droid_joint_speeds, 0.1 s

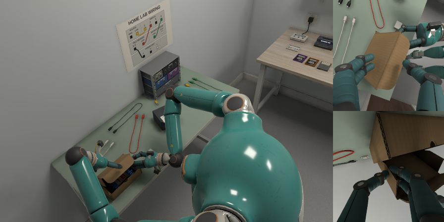R joints 83 40 -112 123 -14 -96 46, 489 -90 88, 96 8 -26, -2 98 22, 0, tips 0 -6 145, 12 10 146, -12 9 147. L joints 71 23 -26 74 75 -102 50, 522 5 168, -12 -47 -87, -99 4 12, 62, tips 0 40 145, 12 -39 146, -12 -39 146. Torso joints 474. Base. Camera 12 481 1077, 30 -65 -70, -94 -32 -9

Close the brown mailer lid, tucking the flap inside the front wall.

[0.00, 0.00, 0.00, 0.00, 0.00, 0.00, 0.00, 1.00, 0.000, 0.000, 0.000, 0.000, 0.000, 0.000, 0.000, 0.000, 0.000, -0.05, -0.06, -0.06, -0.09, -0.05, 0.06, -0.10, 0.50, 0.000, 0.000, 0.000, 0.000, 0.000, 0.000, 0.000, 0.000, 0.000, 0.000, 0.000, 0.000, 0.00]
